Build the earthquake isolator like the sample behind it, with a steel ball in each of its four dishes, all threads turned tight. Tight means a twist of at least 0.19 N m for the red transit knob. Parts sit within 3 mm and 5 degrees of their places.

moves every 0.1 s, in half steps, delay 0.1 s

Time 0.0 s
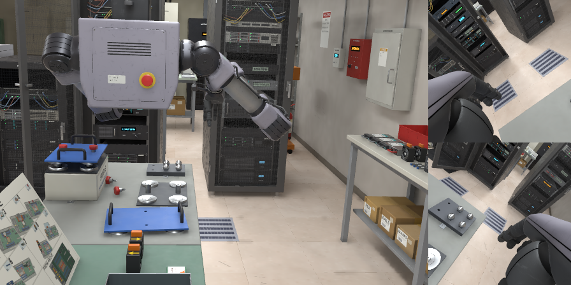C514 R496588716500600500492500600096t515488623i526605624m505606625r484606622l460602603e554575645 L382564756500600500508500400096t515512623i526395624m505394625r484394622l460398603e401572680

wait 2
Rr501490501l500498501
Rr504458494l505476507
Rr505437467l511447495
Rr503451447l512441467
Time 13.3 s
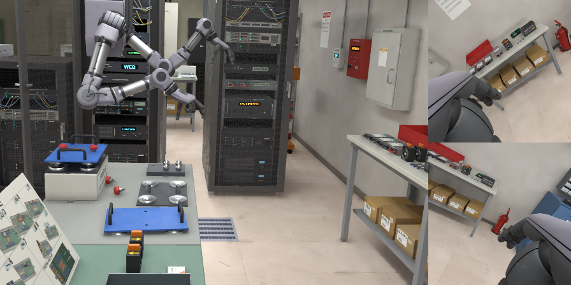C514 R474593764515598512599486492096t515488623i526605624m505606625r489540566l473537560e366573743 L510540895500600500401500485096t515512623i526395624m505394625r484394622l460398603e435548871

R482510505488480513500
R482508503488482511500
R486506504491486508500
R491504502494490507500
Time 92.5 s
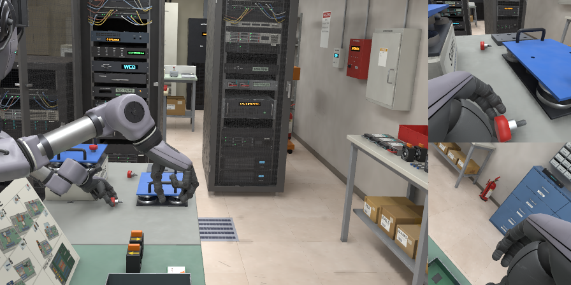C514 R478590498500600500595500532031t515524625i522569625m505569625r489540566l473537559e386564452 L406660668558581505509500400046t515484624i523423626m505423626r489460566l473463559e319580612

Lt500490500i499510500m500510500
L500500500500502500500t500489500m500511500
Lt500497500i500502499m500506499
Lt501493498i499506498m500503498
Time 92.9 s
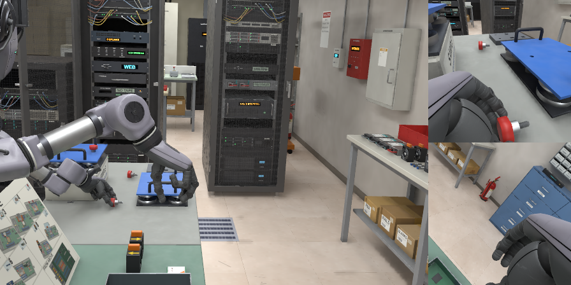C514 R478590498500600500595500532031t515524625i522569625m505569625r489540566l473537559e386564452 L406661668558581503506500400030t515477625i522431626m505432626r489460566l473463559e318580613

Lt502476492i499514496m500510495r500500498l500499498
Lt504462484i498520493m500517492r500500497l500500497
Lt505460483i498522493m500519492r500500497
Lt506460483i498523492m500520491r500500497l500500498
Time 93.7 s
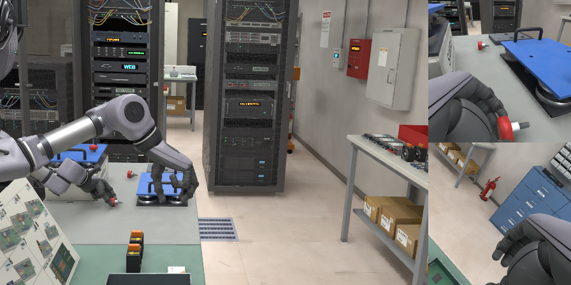C514 R478590498500600500595500532031t515524625i522569625m505569625r489540566l473537559e386564452 L406660668558581503505500400027t514475624i522433625m505433625r489460560l473462555e318580613

L500434500r500499498l500499498
L500412500
L500400500r500499498l500499498
L499398502501500504500
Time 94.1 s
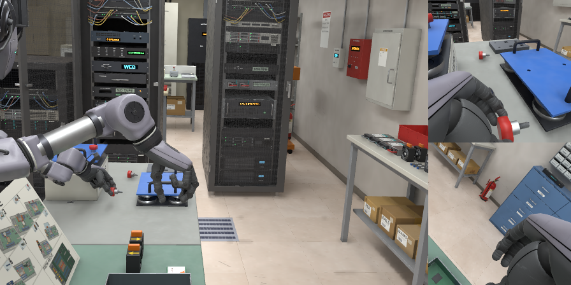C514 R478590498500600500595500532031t515524625i522569625m505569625r489540566l473537559e386564452 L406647668558581503505499400027t514475624i522433625m505433625r488459557l473461552e312578609

L500392508502502513500
L498396514503504524500
L494406521505506539500
L492428527505506552500
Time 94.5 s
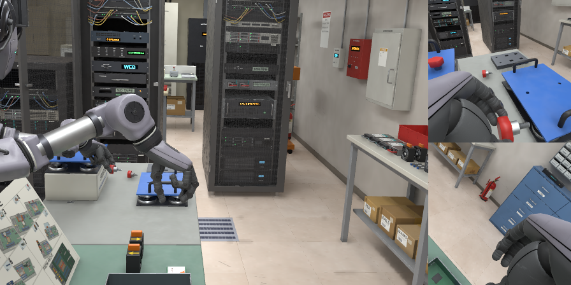C514 R478590498500600500595500532031t515524625i522569625m505569625r489540566l473537559e386564452 L405625670550586503504501400027t514475624i522433625m505433625r488458556l472460551e308577607

L492464527506506556500
L492504527506506556500t508460482r500499500l500499500
L492540527505506552500
L493562525505506547500
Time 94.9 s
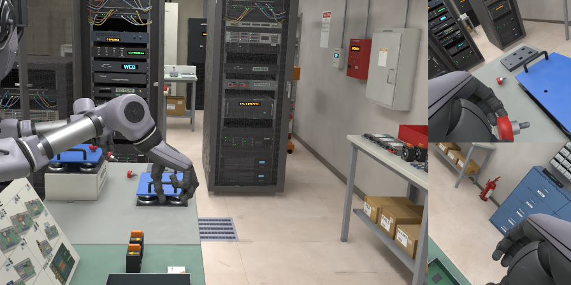C514 R478590498500600500595500532031t515524625i522569625m505569625r489540566l473537559e386564452 L401617675514599504498505400027t514475624i522433625m505433625r488457556l472460551e320581612

L492558519504504535500
L497542511503504524500
L498520506503502511500
hold
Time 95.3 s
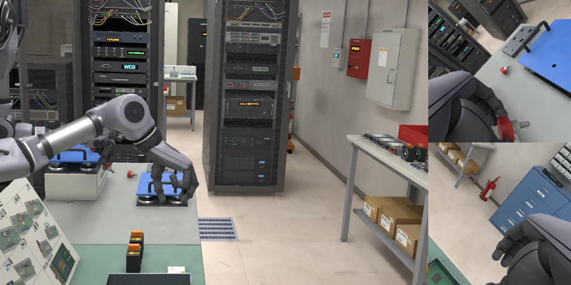C514 R478590498500600500595500532031t515524625i522569625m505569625r489540566l473537559e386564452 L399629679487599507492506400027t515475624i522433626m505433625r488457556l472460551e330582614

Lt506461483m500519492
hold
B501500499
B507503495
Lt506462483i498522492m500518492 B518509487
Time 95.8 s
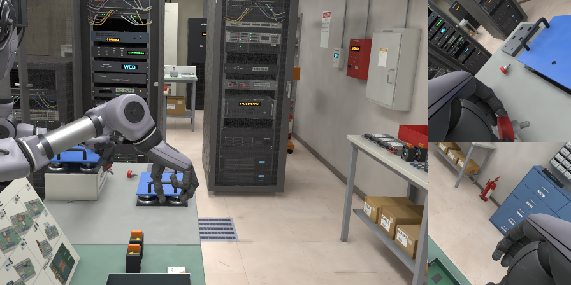C514 R478591498500600500595500531031t515524625i522569625m505569625r489540566l473537559e386564452 L399629679486599508492507401027t515475624i522433625m505433625r488457556l472460551e330582614

B531515477
B541520469
B549523464
B555525460
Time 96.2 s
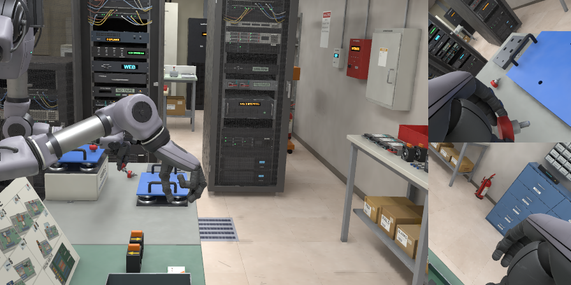C514 R484590499500600500597500526031t515524625i522569625m505569625r489540566l473537559e389564459 L416629685487599509486507401027t515475624i522433625m505433625r488457556l472460551e343582624

B555525459
B554525459
B549523463
B541519470
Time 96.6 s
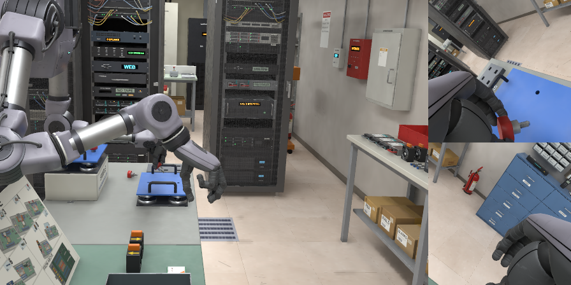C514 R495590500500600500599500514031t515524625i522569625m505569625r489540566l473537559e396564472 L451629693488599510474507404027t515475624i522433625m505433625r488457556l472460551e371582641

B531514477
B519509486
hold
hold
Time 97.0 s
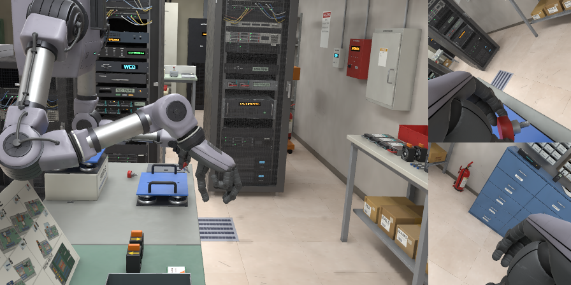C514 R503590500500600500600500506031t515524625i522569625m505569625r489540566l473537559e402564479 L473629696489599511467507406027t515475624i522433625m505433625r488457556l472460551e389582650

hold
hold
hold
hold
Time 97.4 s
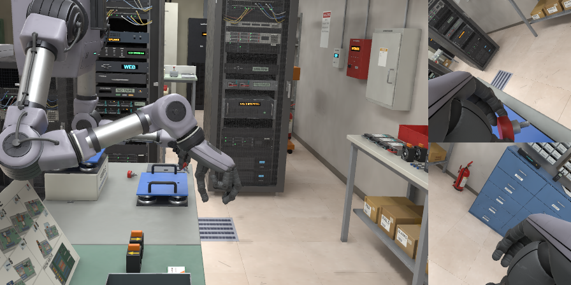C514 R502590500500600500600500506031t515524625i522569625m505569625r489540566l473537559e402564479 L472629695489599511467507406027t515475624i522433625m505433625r488457556l472460551e389582650

L499500504503502509500
L499502510507504519500t505462483
L499504516510506528500
L498506522513506539500
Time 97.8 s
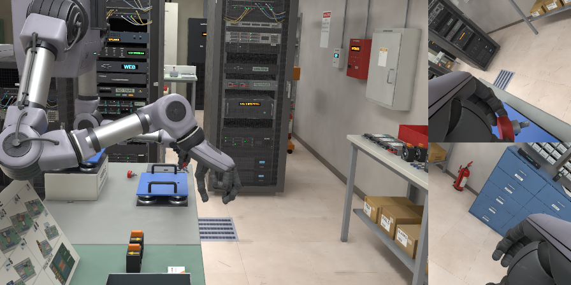C514 R502590500500600500600500506031t515524625i522569625m505569625r489540566l473537559e402564479 L472629697482598514465507406027t515475624i522433625m505433625r488457556l472460551e391582650

L497506524515508546500
L496508526517510549500
L494510525517510549500
L494512525517508549500
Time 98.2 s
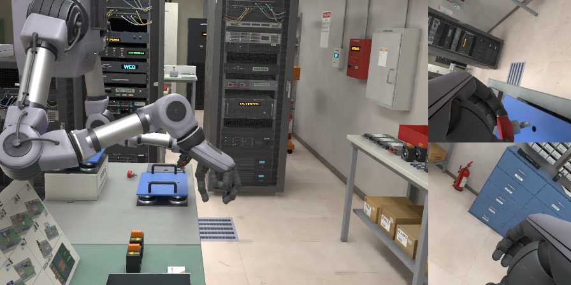C514 R502590500500600500600500506031t515524625i522569625m505569625r489540566l473537559e402564479 L470630702454585526458505409027t515475624i522433625m505433625r488457556l472460551e402582651

L498528522515506540500
L497544518512506531500
L497544510507504519500
L499532504
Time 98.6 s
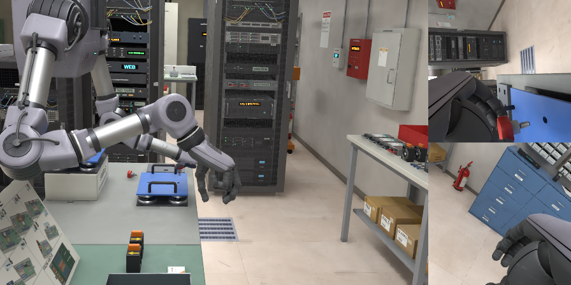C514 R502590500500600500600500506031t515524625i522569625m505569625r489540566l473537559e402564479 L468636708432564537453500412027t515474624i522433625m505433625r488457556l472460551e413580651

L500520500
hold
hold
hold
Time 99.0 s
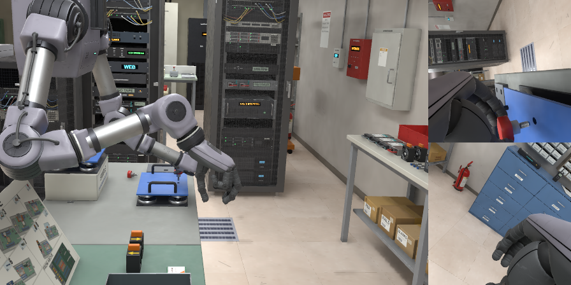C514 R502590500500600500600500506031t515524625i522569625m505569625r489540566l473537559e402564479 L468640708431561538452500412027t515475624i522433625m505433625r488457556l472460551e416580651

hold
hold
L498500499
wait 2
L500500500
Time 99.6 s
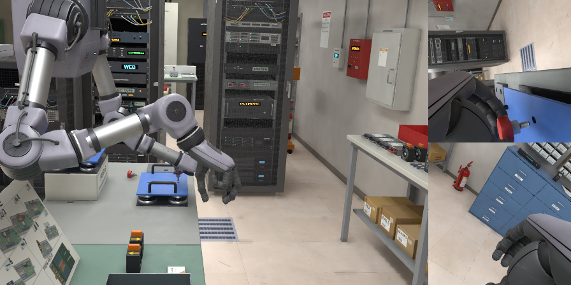C514 R502590500500600500600500506031t515524625i522569625m505569625r489540566l473537559e402564479 L467640708431561538452500412027t515475624i522433625m505433625r488457556l472460551e416580651

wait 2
L502504501504502501500
L503508503508502502500
L504506501506500502500
L502502501
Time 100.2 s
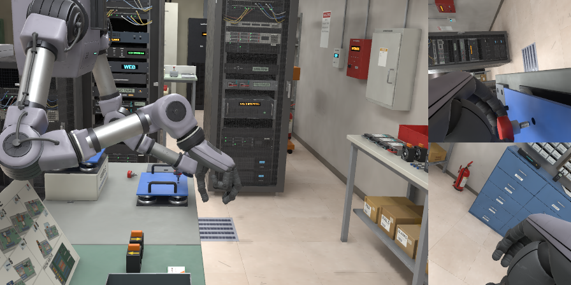C514 R502590500500600500600500506031t515524625i522569625m505569625r489540566l473537559e402564479 L468641708431560540451502413027t515475624i522433625m505433625r488457556l472460551e417579651

L500506500
L498510501
L500512500
L500514500
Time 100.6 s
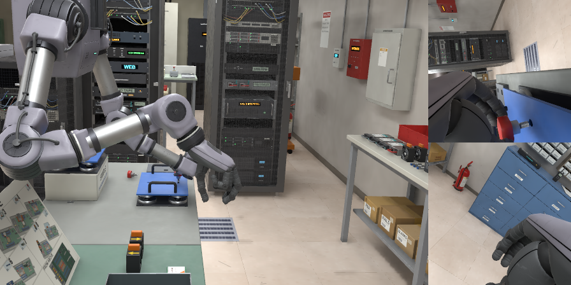C514 R502590500500600500600500506031t515524625i522569625m505569625r489540566l473537559e402564479 L468642708430559541451503413027t515475624i522433625m505433625r488457556l472460551e418579651

L499512502
L499508504
L499504502
L499502498
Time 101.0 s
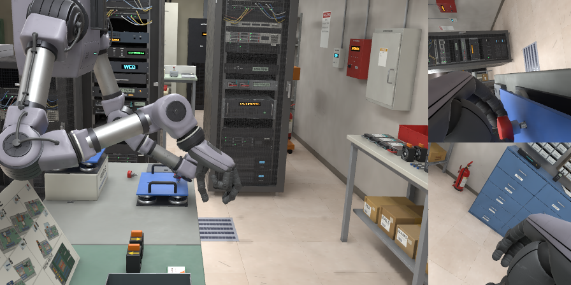C514 R502590500500600500600500506031t515524625i522569625m505569625r489540566l473537559e402564479 L468645709430559541452503413027t515475624i522433625m505433625r488457556l472460551e419579651

L499500496
L499500496
L503500497
L504502499
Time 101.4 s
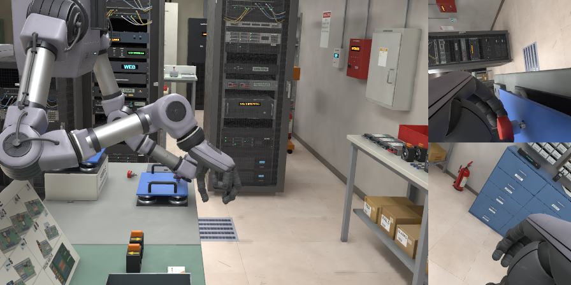C514 R502590500500600500600500506031t515524625i522569625m505569625r489540566l473537559e402564479 L468645708430559541452503413027t515474624i522433625m505433625r488457556l472460551e419579651

L503502503
L501502504
L499502502
L498504499
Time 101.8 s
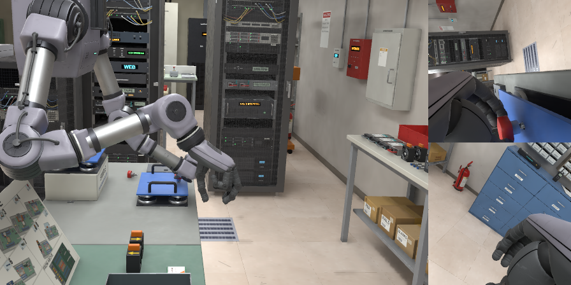C514 R502590500500600500600500506031t515524625i522569625m505569625r489540566l473537559e402564479 L468645709430559541452503413027t515474624i522433625m505433625r488457556l472460551e420579651

L498504499
L501506498
Lt504462484i498523492m500514495
hold
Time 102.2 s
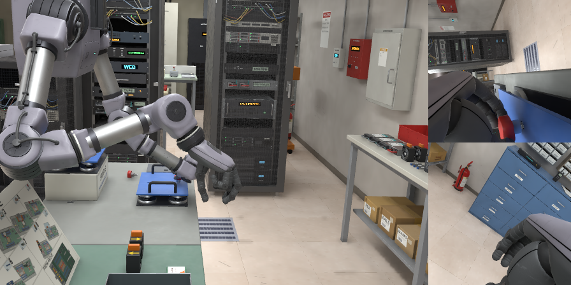C514 R502590500500600500600500506031t515524625i522569625m505569625r489540566l473537559e402564479 L468646709430559541452504413025t516475624i522433626m505436624r488457556l472460551e420578651

hold
Lt501480494i499512497m500507498
L500506500498500501500t500499500i500499500m500500499
Lt500501500m500499500
L500506500498500499500i500499500
Lt500499500i500499500m500498501
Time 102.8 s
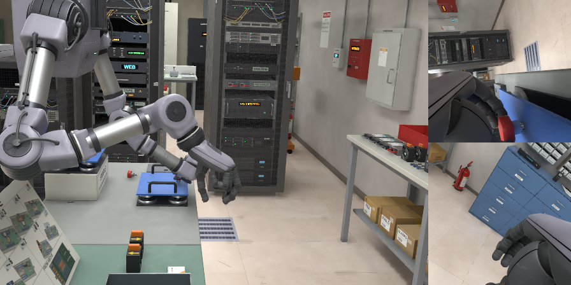C514 R502591500500600500600500506031t515524625i522569625m505569625r489540566l473537559e402564479 L468646709430558541452504413028t516477624i522431626m505436623r488457556l472460551e421578651

Lt500500499i500499500m500497501
Lt500503499i500496500m500492501
Lt500507500i501493500m500485502r500502504l500502504
Lt500505500i500495499m500483502r500503507l500501504
Lt500502501i500498500m500488502r500503507l500501505
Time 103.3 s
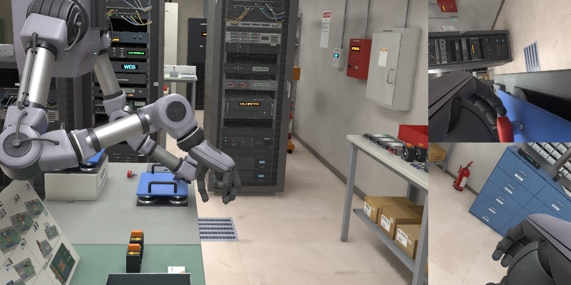C514 R502591500500600500600500506031t515524625i522569625m505569625r489540566l473537559e402564479 L468646709430559541452503413041t516482624i523425626m505426625r488458558l473461553e420578651

Lt500499500m500500501r500501505l500501504
Lm500504500r500500503l500501504
L500498500499496498500l500501502
L499498502495490490500r500500501l500501501
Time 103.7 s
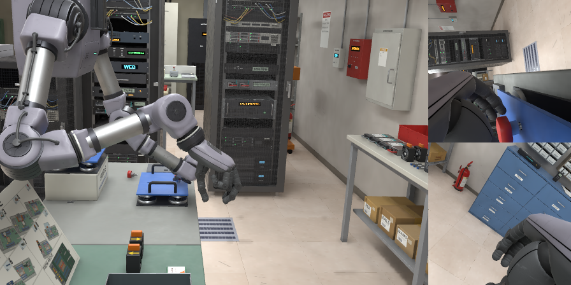C514 R502590500500600500600500506031t515524625i522569625m505569625r489540566l473537559e402564479 L468646709430559540452503412043t516482624i523425626m505423625r489460565l473462559e421578651

L499498504491480483500m500501500r500500501
L496496505488470476500
L498494506488464469500
L496496505490462464500
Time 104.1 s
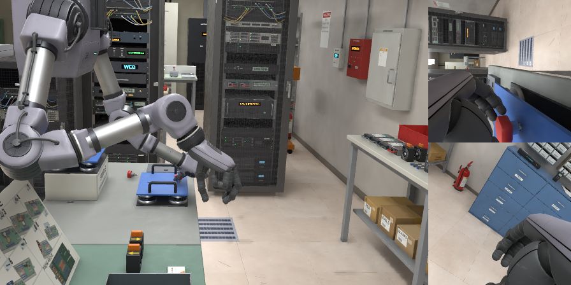C514 R502590500500600500600500506031t515524625i522569625m505569625r489540566l473537559e402564479 L468646709434572524468503405042t516482624i523425626m505425625r489460566l473463559e420578653

L494496505492462464500
L494496505493460462500
L495496503497460461500
L493498502501460463500
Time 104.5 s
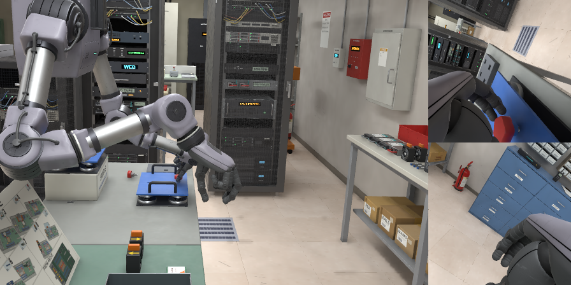C514 R502590500500600500600500506031t515524625i522569625m505569625r489540566l473537559e402564479 L467646709454589503498502400042t516482624i523425626m505425625r489460566l473463559e415579658

L492498500503460463500
L493496502505460462500
L494498500506460464500
L494500498510462467500
